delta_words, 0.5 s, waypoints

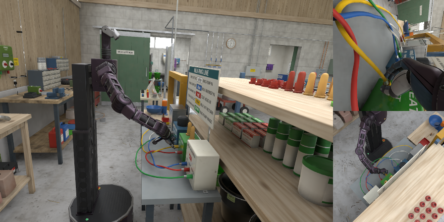R 73 524 1171, 60 80 9, -14 0 99, 20, tips 13 23 104, 19 54 105, 4 57 104, -9 36 47, -18 35 42. Base. Camera 1431, 1 24 97, 100 -6 0

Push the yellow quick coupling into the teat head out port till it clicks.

R left 14 near 2 ccw 2 tipleft 1 open 3t501498499i500503500m501500501r500498505l500499504 B500500500
